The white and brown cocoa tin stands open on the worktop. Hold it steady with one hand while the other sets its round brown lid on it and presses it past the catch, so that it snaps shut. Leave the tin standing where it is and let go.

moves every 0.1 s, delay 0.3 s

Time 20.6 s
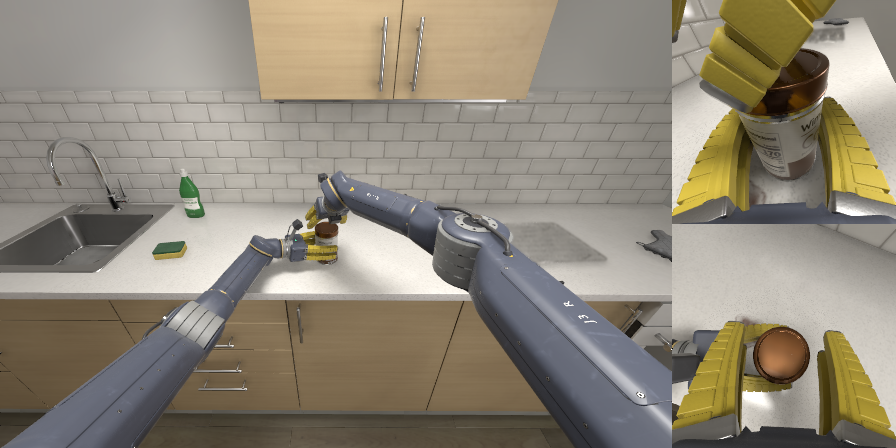C531 R489613443480572566596499529083e551565335 L492637441590518540541500409074e427615333

R500501500500500500486
hold
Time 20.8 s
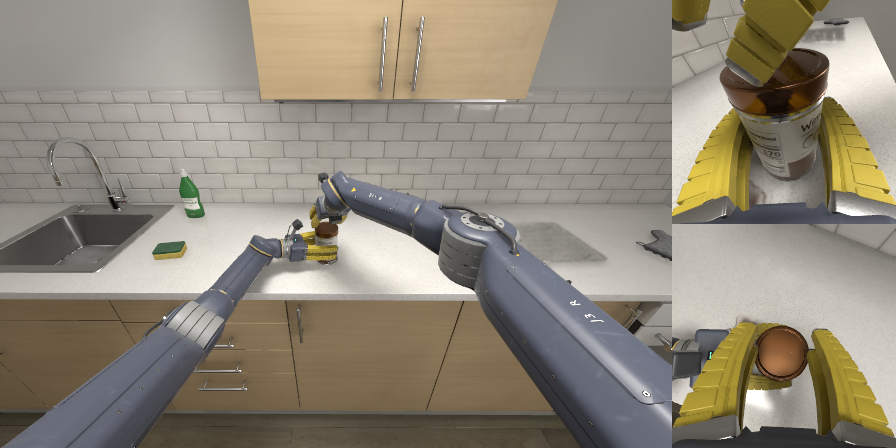C531 R489612442480572566596500529057e554565335 L492637441590517540541500409074e427615333

hold
R500503500
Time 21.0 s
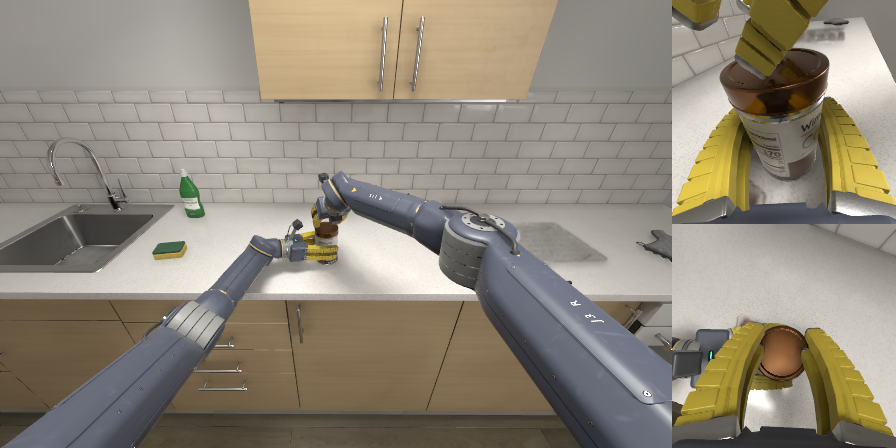C531 R489613442479572566596500529044e554565335 L492637441590518540541500409074e427615333

R500507500
R500511500
